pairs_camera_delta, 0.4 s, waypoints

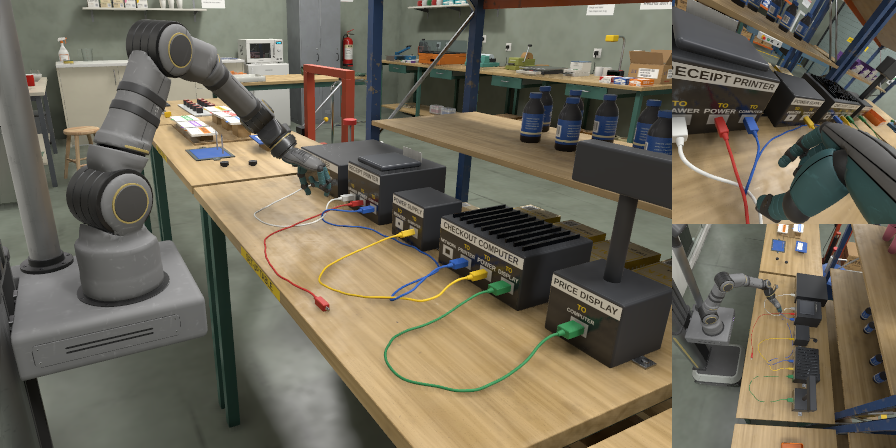R -44 -75 1223, 17 84 52, 87 11 -48, 22, tips 13 15 105, 13 64 105, 5 37 62. Base. Camera 444, 0 -94 -35

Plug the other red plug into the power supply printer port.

position x=-40 y=+16 z=-33 rotation rx=-24.9 ry=-23.2 rz=+0.3 grip=+1 thumb thumb_x=+0 thumb_y=+0 thumb_z=+0 index index_x=+0 index_y=+1 index_z=+0 middle middle_x=+0 middle_y=+0 middle_z=+0 | base forward=+0 left=+0 turn_left=+0.0
